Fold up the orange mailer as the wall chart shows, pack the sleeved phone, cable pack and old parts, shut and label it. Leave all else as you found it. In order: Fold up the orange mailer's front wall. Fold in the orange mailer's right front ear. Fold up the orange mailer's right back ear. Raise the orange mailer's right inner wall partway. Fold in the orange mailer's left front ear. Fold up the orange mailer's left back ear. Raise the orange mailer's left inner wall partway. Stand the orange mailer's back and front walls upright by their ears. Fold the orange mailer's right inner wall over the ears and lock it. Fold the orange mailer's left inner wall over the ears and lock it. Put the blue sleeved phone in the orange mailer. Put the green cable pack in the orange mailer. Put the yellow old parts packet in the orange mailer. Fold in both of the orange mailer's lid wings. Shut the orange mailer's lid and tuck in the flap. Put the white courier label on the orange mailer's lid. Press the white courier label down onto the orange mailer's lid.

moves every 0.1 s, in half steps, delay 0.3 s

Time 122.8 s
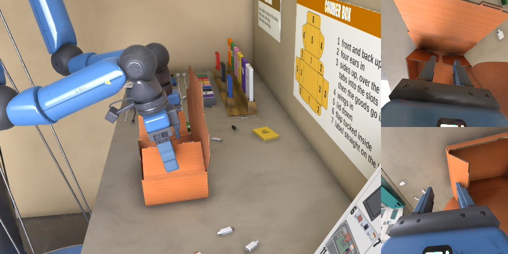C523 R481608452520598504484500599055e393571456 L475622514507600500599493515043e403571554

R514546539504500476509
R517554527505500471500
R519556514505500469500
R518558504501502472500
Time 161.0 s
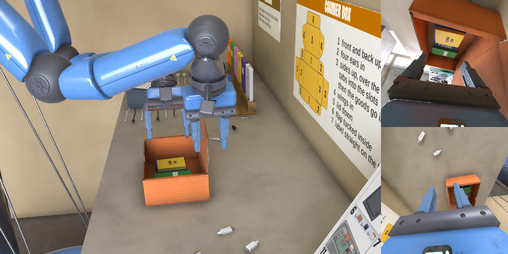C523 R503592439498598518401500488044e427553444 L477613495505579438599504514087e398572557

R508498499500506500500 L518498502500504500500 B491487512
R510500499 L518498502500504500500 B490487512
R508500499500504500500 L518500502500504500500 B491488511
R508498499500504500500 L516500504500504500500 B491488511
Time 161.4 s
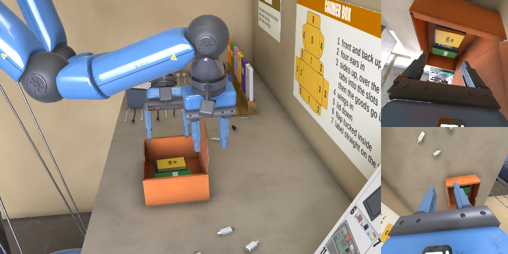C523 R503592439498598518401500488044e427552441 L477613495505578438599504513087e397571553

R510498501500504500500 L516500504500504500500 B491488511
R510500501500504500500 L518498504500504500500 B491488511
R508500499500504500500 L516498503502504500500 B492489510
R506500499500504500500 L514500503502504500500 B493490509
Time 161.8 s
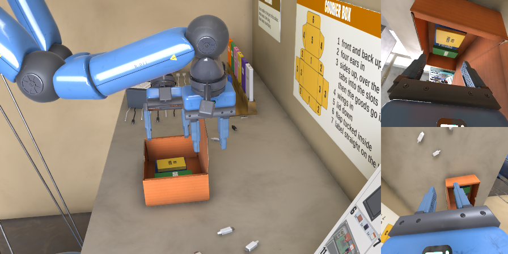C523 R502592439498598518401500488044e426551439 L477613495505578438599504514087e396569548

R504500500500504500500 L510500503500504500500 B494492508
R504498502 L510500503 B495493507
R506498501500502500500 L508500503500502500500 B496494505
L506500503 B497496504
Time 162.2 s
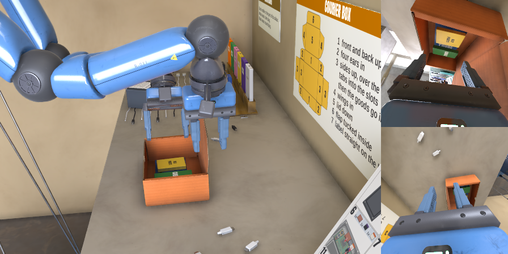C523 R502593439498598518401500488044e425549436 L477613495505579439599504513087e395568545

B498498502
R500500500
L500498500
hold
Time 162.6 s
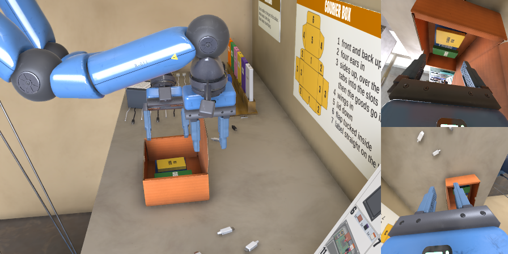C523 R502592440498598518401500488044e425549435 L477613496505579439599504514087e394567543

hold
hold
L501480552508502499490
L504462606518502500479
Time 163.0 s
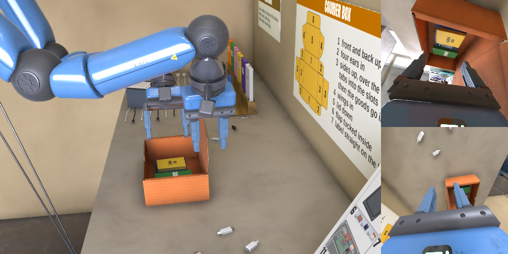C523 R502592440498598518401500488044e425549435 L477612495505579439599504514087e394567543

L506454628522502500500
L508454628522504500470
L517454619522504500500
L534454605522502500490
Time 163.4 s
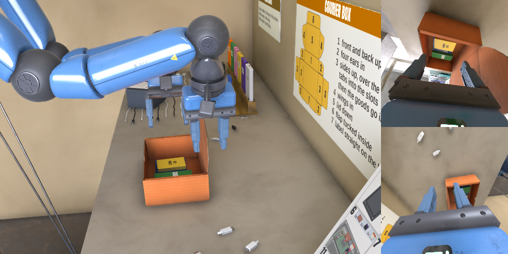C523 R502593439498598518401500488044e425549435 L477607510505584445599503513077e395567545

L562454579520502500500
R500500504 L579456547518502500495
R499500532500502500500 L559472490514502501500
R496502561500504500490 L529488443506502499493
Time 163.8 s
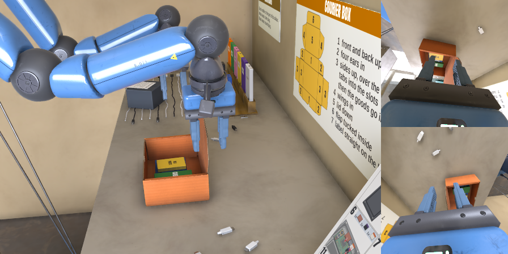C523 R502592440498598518401500488044e425549435 L483597534504591459599500511045e401564550

R494500565 L510498435
R493498555500502500460 L503498449500500500466
R495498533500500500460 L501498472
R497500512500500500462 L501500490
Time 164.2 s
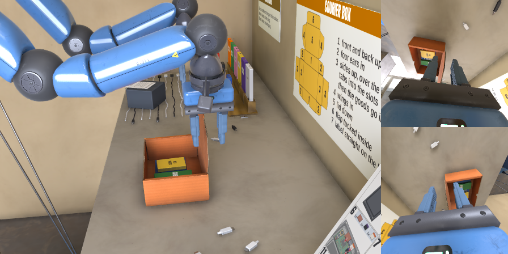C523 R502593448498598518401500490044e424550438 L494593530503594466600500509034e414557549

L500500498
R500500500500500500500
hold
L498500498500500500500
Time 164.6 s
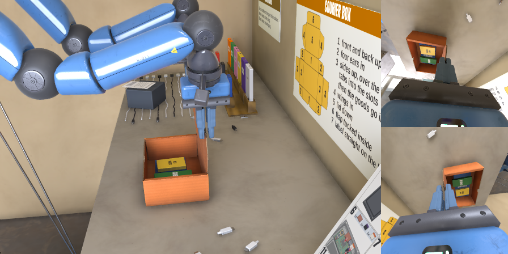C523 R501593454498598517400500490003e424550441 L494592525503594466600500510002e415556546

hold
hold
hold
hold
hold
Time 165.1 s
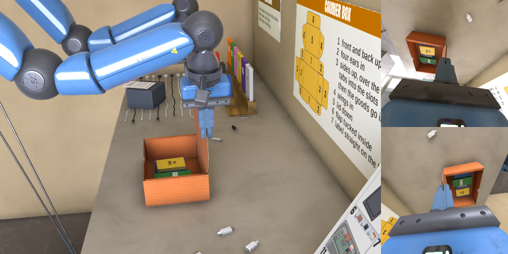C523 R501593454498598517400500490002e424550441 L494592525504594466600500510002e414556546

hold
R498498500
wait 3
R496498500500514500500 L494500497500486500500
R492498501500530500500 L487500495500470500500
R486498501500548500500 L479502492500452500500
R482498504500562500500 L475502488500438500500
R480498506500568500500 L475502486500432502500
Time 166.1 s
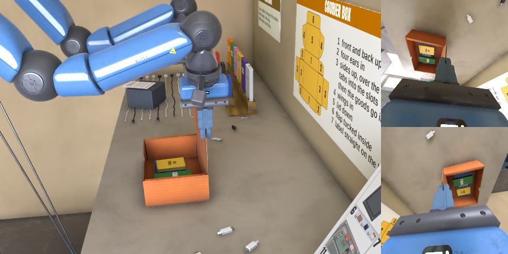C523 R500593454499598517400500497002e423551441 L493592524506594466599500517002e413557546

R481500510500568500500 L478502484500432502500
R483500512500568500500 L480502482500432500500
R483500514500568500500 L480502480500432500500
R483500516502568498500 L482504478498432498500
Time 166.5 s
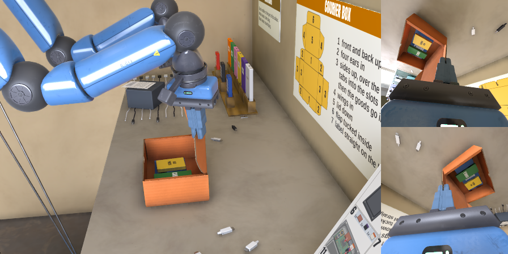C523 R497593454508598516409500542002e416556441 L489592522521594472581500559002e403563545

R481500516504568496500 L482504476498432496500
R479502516505568491500 L483506473497432492500
R480504518507566487500 L481508474497434488500
R473508517510560479500 L476514476494440478500
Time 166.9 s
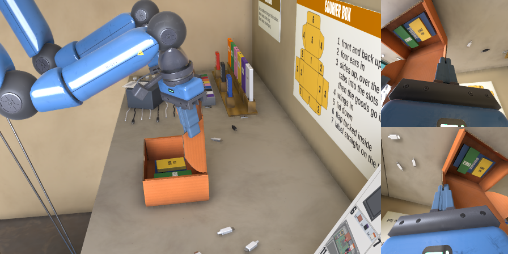C523 R493593457517598510441501581002e409561443 L485593518534593486541499591002e393567541

R467516513513554469500 L470520477493448469500
R456526506514536455500 L460532484496464454500
R452536500511516445500 L455542490501482444500
R453542496509504443500 L455546496505496441500
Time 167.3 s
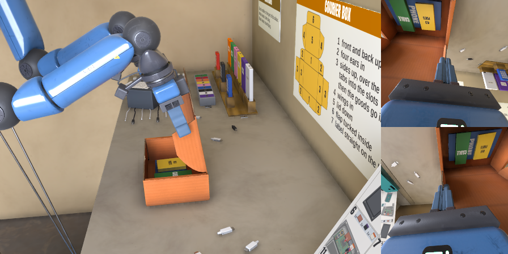C523 R488594460534594504485501599002e398566445 L480595513549587504494499600002e384570539

R459544494505498445500 L464546499507502445500
R467542493503498449500 L472544501507502449500
R475540494504498455500 L478542500506502455500
R484528496503498472500 L486530499503502470500
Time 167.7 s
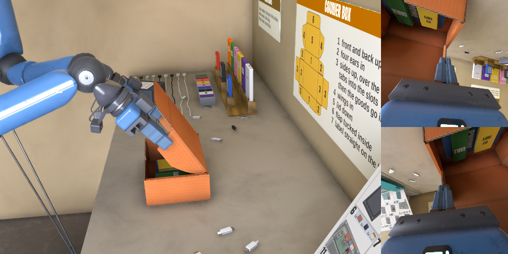C523 R479602460569572506496496600002e366573440 L471603511580559512483504598002e361573548

R490514497501498488500
L500502500
hold
R500502500502500500518
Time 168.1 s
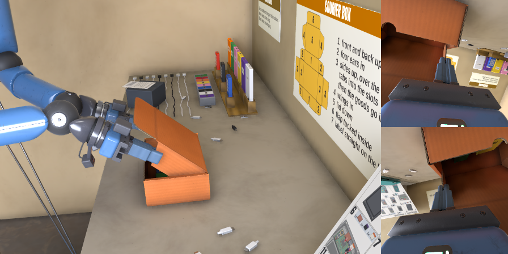C523 R474608460586550508493496600002e347572435 L467611510593535511486504599002e353572555

hold
R498500500
R498500500500500500500
hold
hold
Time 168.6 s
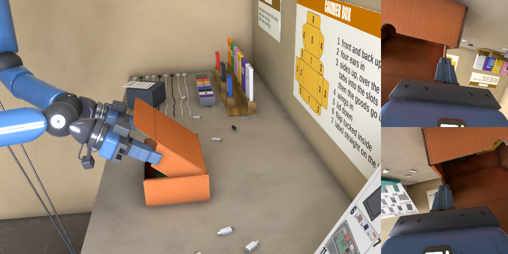C523 R474608460586550508493496600002e346571435 L467611510593535511486504599002e353572555

hold
R498498500
R494496499
R486492497501500506503
R474484498499500514500
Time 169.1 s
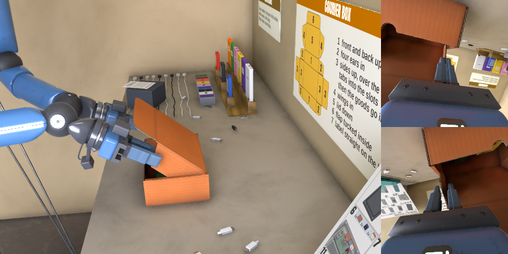C523 R474608460586550508493496600020e346571435 L467611510593535511486504599002e353572555

R470482483498500524500
R470482463497498536507
R481482446494496545500
R494482434492492545519
